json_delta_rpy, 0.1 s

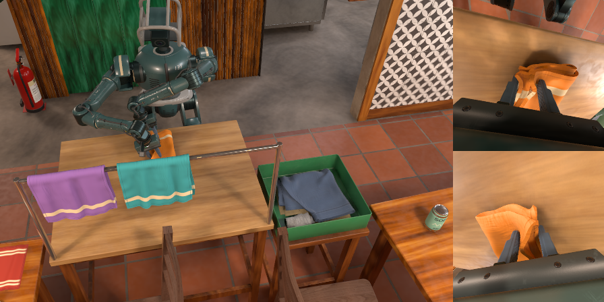R 460 -112 820, -11 28 -95, -1 -96 -28, 34. L 329 -111 821, 15 31 -94, 2 95 31, 34. Base. Camera 1939 -112 2242, -70 17 -69, 22 98 1

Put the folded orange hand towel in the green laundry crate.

{"right": {"position": {"x": 0.1, "y": 1.4, "z": -0.4}, "rotation": {"roll": 0.2, "pitch": -0.2, "yaw": 0.0}, "grip": 0.25}, "left": {"position": {"x": 0.0, "y": 1.5, "z": -0.2}, "rotation": {"roll": 0.2, "pitch": 0.0, "yaw": 0.0}, "grip": 0.26}}
